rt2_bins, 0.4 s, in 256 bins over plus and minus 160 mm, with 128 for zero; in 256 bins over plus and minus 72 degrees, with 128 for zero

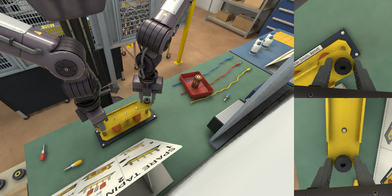R 460 -103 117, 0 -1 -100, 99 12 0, 38. L 460 111 117, 0 0 -100, 62 79 0, 38. Base. Camera 760 -99 581, -52 36 -78, 54 84 3

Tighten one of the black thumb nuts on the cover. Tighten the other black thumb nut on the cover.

0 128 129 128 128 128 135 221 128 128 128 128 128 135 221 128 128 128
